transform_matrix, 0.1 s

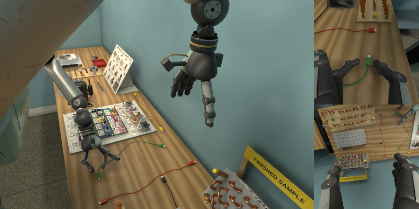R 540 -147 522, 0 0 -100, 0 100 0, 126, tips 0 -75 145, 23 74 147, 0 74 147, -23 74 147. L 295 162 46, 9 -72 -68, -100 -6 -6, 32, tips 0 26 145, 23 -97 134, 0 -24 147, -23 -98 133. Base. Camera 262 -539 807, 34 78 -53, 92 -38 5
right matrix: -1.000 0.001 -0.002 0.540 0.001 1.000 -0.001 -0.147 0.002 -0.001 -1.000 0.522; gripper: 0.126; thumb: 0.000 -0.075 0.145; index: 0.023 0.074 0.147; middle: 0.000 0.074 0.147; ring: -0.023 0.074 0.147
left matrix: -0.006 -0.996 0.088 0.295 -0.688 -0.060 -0.723 0.162 0.726 -0.065 -0.685 0.046; gripper: 0.032; thumb: 0.000 0.026 0.145; index: 0.023 -0.097 0.134; middle: 0.000 -0.024 0.147; ring: -0.023 -0.098 0.133
base: 0.000 0.000 0.000

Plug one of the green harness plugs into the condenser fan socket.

left matrix: -0.037 -0.996 0.081 0.293 -0.651 -0.038 -0.758 0.159 0.758 -0.081 -0.647 0.037; index: 0.023 -0.102 0.129; ring: -0.023 -0.101 0.131
